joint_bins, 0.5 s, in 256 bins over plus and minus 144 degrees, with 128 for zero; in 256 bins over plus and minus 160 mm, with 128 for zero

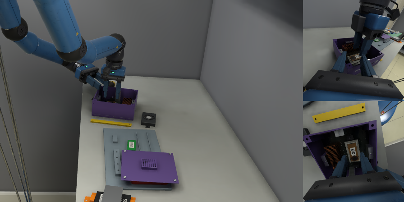R joints -28 26 62 0 -88 -20, 523 22 69, 0 0 -100, -74 67 0, 40. L joints 13 15 49 77 -81 65, 527 101 85, 26 -93 -26, -96 -27 -1, 44. Torso joints 842. Base. Camera -377 -1256 735, 61 69 -40, 78 -62 11

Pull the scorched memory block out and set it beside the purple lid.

128 130 119 128 135 128 108 128 128 128 128 128 128 120 128 128 128 128
